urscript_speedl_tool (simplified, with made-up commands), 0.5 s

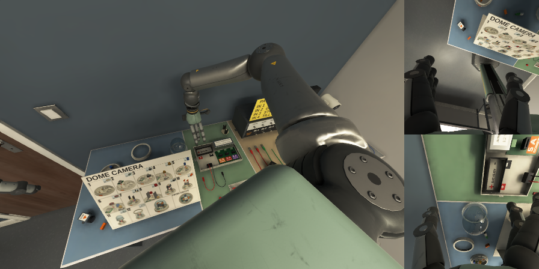R -47 606 520, 0 100 0, 39 0 -92, 126, tips 0 -74 146, 23 102 129, 0 74 147, -23 103 129. L -426 291 47, 0 100 0, 86 0 52, 126, tips 0 76 145, 23 -74 147, 0 -74 147, -23 -74 147. Base. Camera 758, 0 78 62, 100 0 0

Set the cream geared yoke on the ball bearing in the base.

right: speedl(in_tool([0.159, -0.021, 0.041, -0.09, 0.10, 0.17]), a=5)
right: rq_move(44)
right: set_thumb([0.000, 0.030, 0.000])
right: set_index([0.000, 0.000, 0.000])
right: set_middle([0.000, -0.030, -0.001])
right: set_ring([0.000, 0.000, 0.000])
left: speedl(in_tool([0.000, 0.000, 0.000, 0.00, 0.00, 0.00]), a=5)
left: rq_move(0)
left: set_thumb([0.000, 0.000, 0.000])
left: set_index([0.000, 0.000, 0.000])
left: set_middle([0.000, 0.000, 0.000])
left: set_ring([0.000, 0.000, 0.000])
set_base([0.000, 0.000, 0.000])
